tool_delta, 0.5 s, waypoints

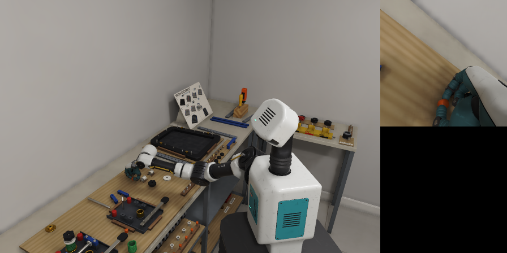R -298 953 1354, 0 100 0, -87 0 49, 3, tips 19 34 106, 18 59 108, 6 44 68, -10 40 60, -21 40 55. Base. Camera 1773, 1 42 91, 100 -2 0

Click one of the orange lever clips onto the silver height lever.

R567407479500500513497t501519488i504480487m500500495r500501496l500501497 B500500500
